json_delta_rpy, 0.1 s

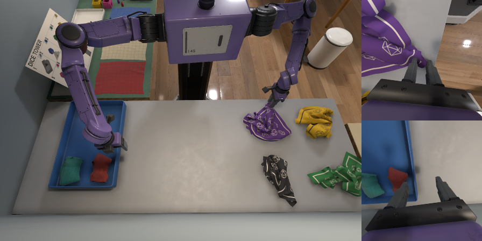R 501 -425 941, 0 0 -100, -4 100 0, 70. L 255 400 794, 9 -1 -100, -99 13 -9, 25. Base. Camera 766 -151 1757, -42 2 -91, 8 100 -1

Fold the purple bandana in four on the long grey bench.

{"left": {"position": {"x": 1.5, "y": -0.2, "z": -0.3}, "rotation": {"roll": -0.1, "pitch": -0.1, "yaw": 0.0}, "grip": 0.20}}
